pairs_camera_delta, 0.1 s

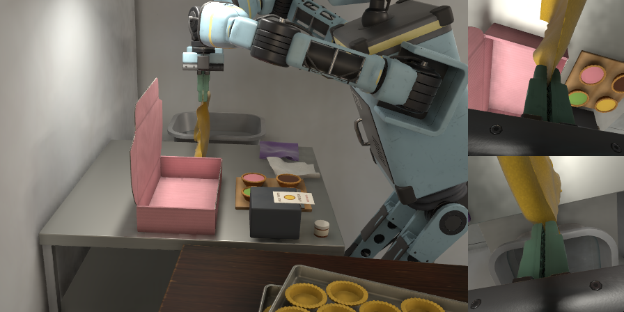R -93 -223 1682, -3 96 27, -100 -4 1, 2. L -86 -163 1468, -3 98 18, 100 2 5, 2. Base. Camera 580, 3 -94 -35

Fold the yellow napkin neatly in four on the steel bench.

R: position x=+17 y=+9 z=+3 rotation rx=+0.0 ry=+0.0 rz=-0.1 grip=+3 | L: position x=+16 y=+9 z=+3 rotation rx=+0.1 ry=+0.0 rz=-0.2 grip=-2
